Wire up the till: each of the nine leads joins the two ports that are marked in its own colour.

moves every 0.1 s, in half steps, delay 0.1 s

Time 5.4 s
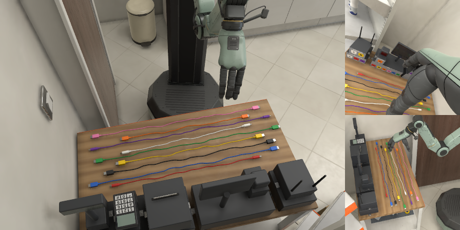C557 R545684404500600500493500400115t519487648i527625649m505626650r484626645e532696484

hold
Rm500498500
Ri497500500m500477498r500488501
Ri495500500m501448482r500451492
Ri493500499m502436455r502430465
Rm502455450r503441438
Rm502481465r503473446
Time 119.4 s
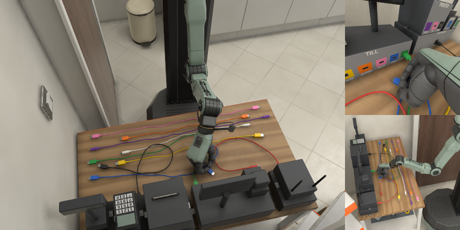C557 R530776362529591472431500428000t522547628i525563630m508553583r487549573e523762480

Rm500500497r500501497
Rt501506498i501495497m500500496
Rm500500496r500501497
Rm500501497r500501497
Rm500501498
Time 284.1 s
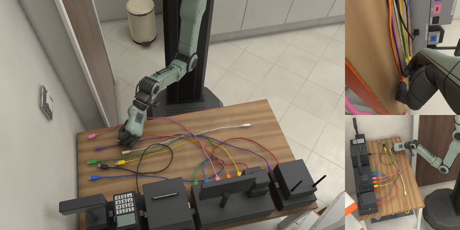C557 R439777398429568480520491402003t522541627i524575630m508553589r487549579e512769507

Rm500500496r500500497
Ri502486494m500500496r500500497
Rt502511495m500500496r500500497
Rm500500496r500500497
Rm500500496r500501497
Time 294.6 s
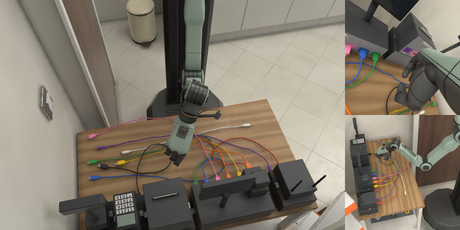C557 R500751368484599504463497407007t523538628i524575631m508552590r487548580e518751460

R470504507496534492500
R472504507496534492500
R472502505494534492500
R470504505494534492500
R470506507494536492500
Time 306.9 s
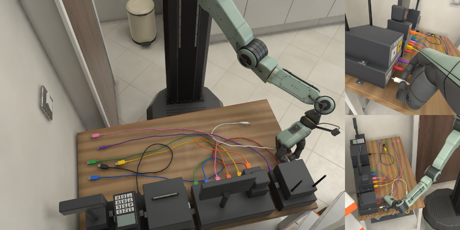C557 R610772369499589455403489480000t522543628i525567631m508554576r486551568e578716464

hold
hold
R500500498
hold
hold
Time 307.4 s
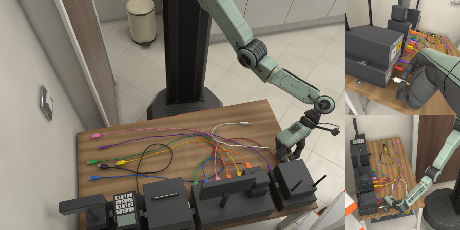C557 R610772369499589455403489479000t522543628i525567631m508554576r486551568e578716464

hold
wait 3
R500498500e498512502
Re498522502
Re498528502
R500498500e498532502
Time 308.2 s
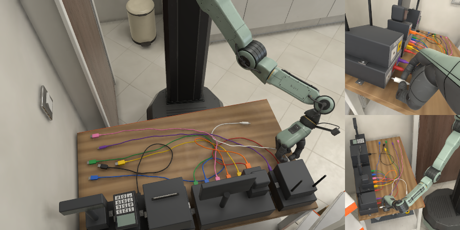C557 R610772369500589455403489479000t522543628i525567631m508554576r486551568e577718464

Re498536502
Re500536500
Re500534500
R500500500e500530500
Re500524498
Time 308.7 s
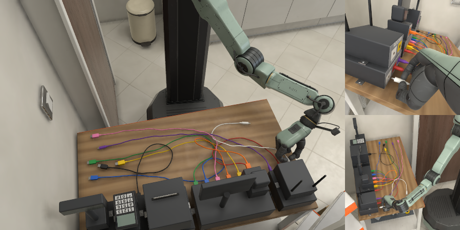C557 R610772369500589455403489479000t522543628i525567631m508554576r486551568e577728464

hold
Re500508498
hold
hold
hold
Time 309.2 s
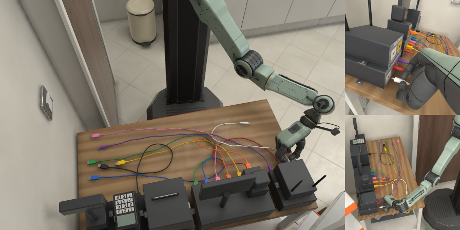C557 R610772369500589455403489479000t522543628i525567631m508554576r486551568e577732464

hold
Rt502509496i502490495
Rt501507497i501493496m500500499
R500500498500502500500t502508497i502492496
R500500494500504498500t502508496i502491495
R500498492502504498500
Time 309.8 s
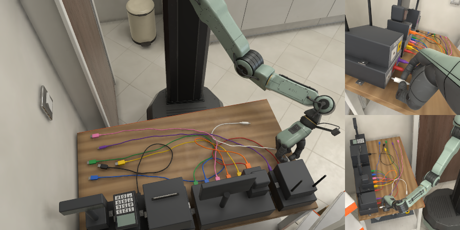C557 R610772369499589455403489480000t522543628i525567631m508554575r486551568e577731464

R500500492
R502500492500502500500
R502500494
R502498494
R500500492
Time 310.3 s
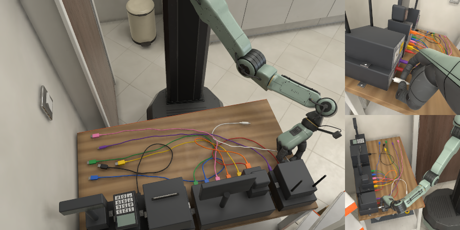C557 R610772367499590456402490482000t522543628i526567631m508554575r486551568e579728461

R500500492t502509496
R502500492t502510496i501490494
Rt502511495i501488493
Rt503512494
hold
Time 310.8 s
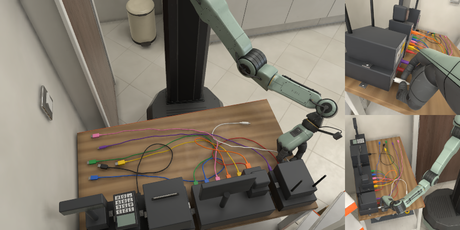C557 R610772366499590456402490482000t521543628i524567631m508554575r486551568e579727460

hold
R500500498500498500500t504516492i503484490m500500501
R498502496500494500500t506524485i506477483
R498502494500494500500t506526484i506476482
R502500490500496500500i505474481
R503502486
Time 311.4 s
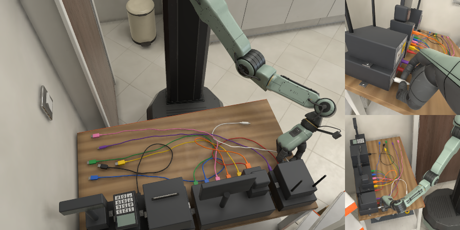C557 R610772366500590456403490479000t521543628i525567631m508554576r486551568e578729461

R503500484
R503500482
R505502480
R505500480
R503500480
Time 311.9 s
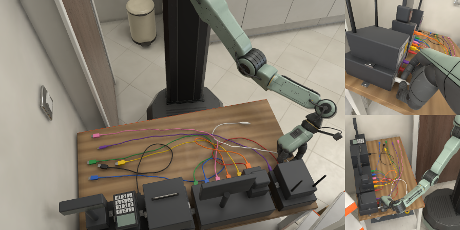C557 R611773364500590456403489479000t521544628i524567631m508554576r486551568e579726460

hold
hold
R502502492t504517491i504482489
R500502500t501504498i501495498
R498502502t500499500i500501500
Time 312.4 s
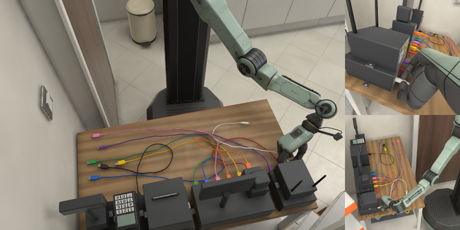C557 R611772364500590455403490479000t520544628i524567631m508554576r486551568e579727460

hold
Rt500499500i500501500
Rt500499500i500501500
Rt500496500i500504500
Rt499496500i499505500
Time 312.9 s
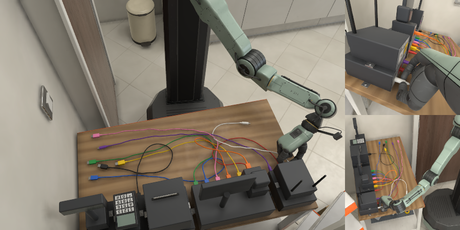C557 R611772364500590456403490479000t520542628i525568631m508554576r486551568e578728460

Rt500496500i499505500
R498498502t500499500i499505501
R493484518500498500500t501500501i499507501m500499505r500498505
R485468537500496498500i499507501m500500507r500499506
R482464541500490498500t502501500i500501499m500500507r500499506
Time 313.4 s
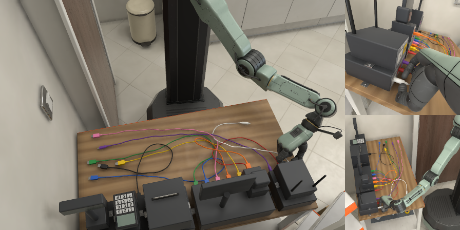C557 R610771366500590456403490478007t520538628i524575631m508553577r487551569e578730462

R481468537500482500500i500498499m499500507r500499506
R481474533502480500500t501500500m499499506r500499506
R477476533502478498500i500498500r500499504
R471476535500472498500m500500502
R465476539500470498500r500500501
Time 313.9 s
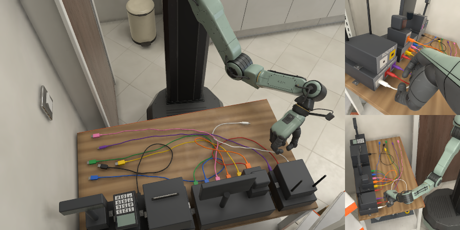C557 R605763376509590457408492463006t522538628i524575630m508552588r487549579e568744472

R463476539502468500500m500500501
R461480537502464500500
R459486536502464498500
R459488536502464498500
R461490535502464500500
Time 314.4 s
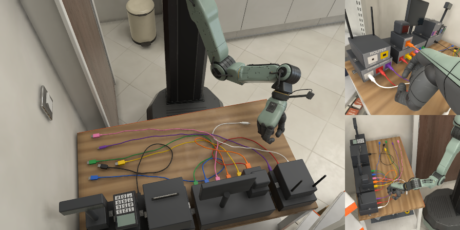C557 R596757387524590464424494435006t522538629i524575631m508552589r487549580e554757482

R461492535502464500500
R461496533504464498500
R459498534504464498500
R457500534502464500500
R457504534502464500500
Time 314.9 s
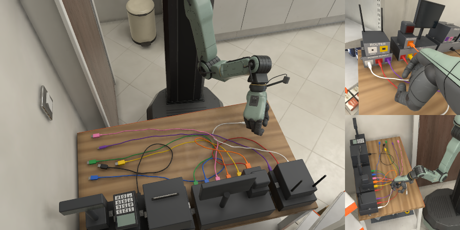C557 R586755397535591476452496413006t522538629i524575631m508552589r487549580e540764491

R459510534504464500500
R459514534504462500500
R457522534502462500500
R459534534502464500500
R471546529504468500500
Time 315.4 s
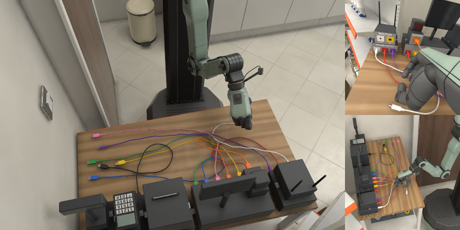C557 R574758408541591492486498401006t522538629i524575631m508552589r487549580e527768500

R483552519504472500500
R492552508502480500500
R498542504500488500500
R500524502500494500500
hold
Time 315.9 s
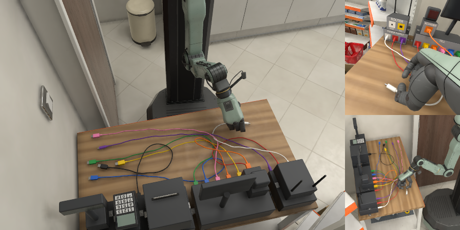C557 R570771413541591503509500400006t522538629i524575631m508552589r487549580e522770509

hold
R508506510500510498500
R517512519502520494500
R517520519500524492500
R513528514500524492500
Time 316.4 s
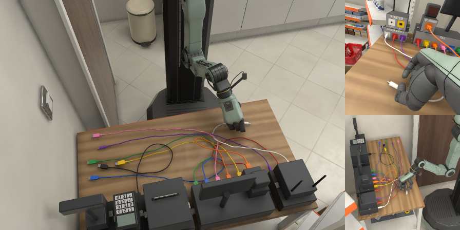C557 R572773415543590501502500400006t522538629i524575631m508552589r487549580e521770513

R506530508500516494500
R502524502
R500514500
R500510500
Rt499502501i500497500
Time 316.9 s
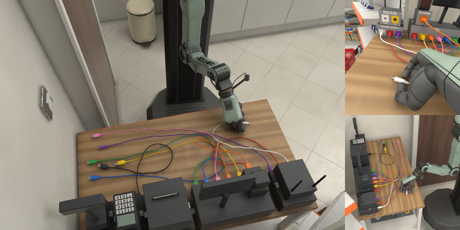C557 R574778417547588495490500400005t523539628i524574630m508552589r487549580e519770521

Rt499503501i500495500
hold
Rt499503501i500495501
Ri501496501
Rt499503500i500498500
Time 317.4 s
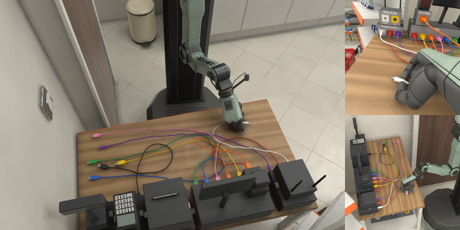C557 R574778417547588495490500400000t523541628i524569631m508552589r487549580e519770521

Rt499501499i500498498r500500499
Rt500505497i501494496m500500497r500500496
Rt500508496i502491495m500500496
Rr500500496
Rt500509497m500500496r500500497
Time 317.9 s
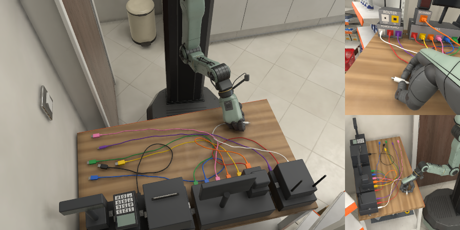C557 R574779417547588495490500400000t524542627i525567629m508552586r487549576e519770521

Rm500500496r500500497
R500508500500500500500m500500496r500501497
Ri501492496m500500496r500501497
hold
R506494498502502500500m500500496r500501497
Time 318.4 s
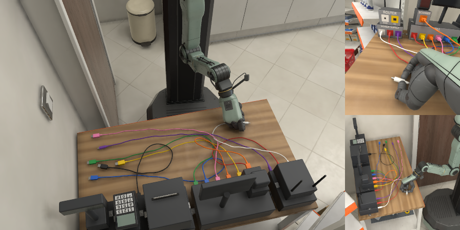C557 R574779417547588495490500400000t524543627i525567630m508552580r487550571e518770521

R516472493502508500500
R534450487500516500500t500507497i501493497m500501497r500501497
R547442480500526500500t500506497i501494497r500501498
R555446472500532500500t501507497i502493497m500501499
R555458468500534500500i502492496
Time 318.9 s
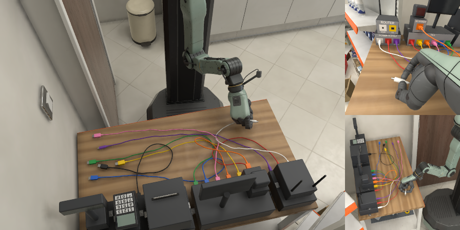C557 R582768413546588488475500403000t523543628i525567630m508553576r486551567e523770513

R551466466500536500500t501508496i501491495
R547472466500536500500t501510496i501490495
R543476464500536500500
R541480464500536500500
R537482465500534502500
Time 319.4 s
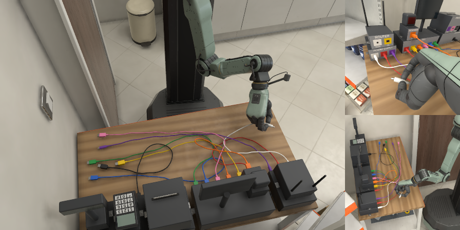C557 R594760402540588473443501418000t523543628i525567630m508554576r486552567e539766496

R535484463500534502500
R531488461500536500500
R529490461500536500500
R527492461500536500500
R522494459500536500500
